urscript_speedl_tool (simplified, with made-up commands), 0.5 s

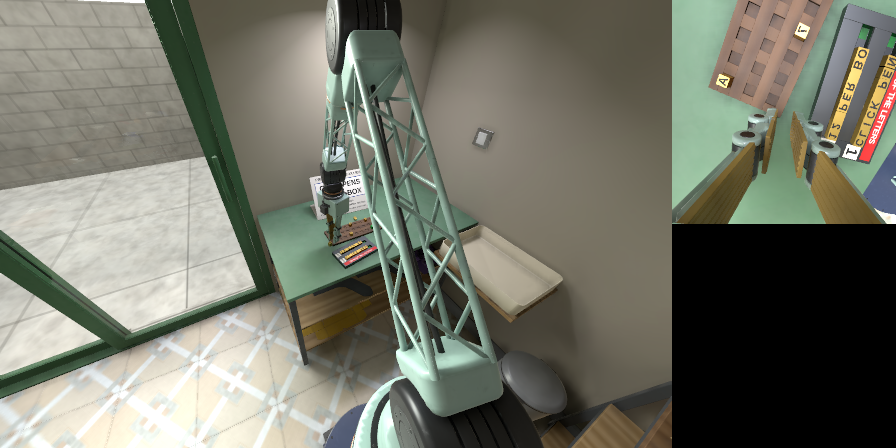R -10 735 788, 1 100 0, 67 -1 -74, 19. Base. Camera 804, 0 64 77, 100 0 0

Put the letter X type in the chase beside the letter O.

speedl(in_tool([-0.036, -0.029, 0.016, 0.00, 0.00, -0.03]), a=5)
rq_move(228)
set_base([0.000, 0.000, 0.000])
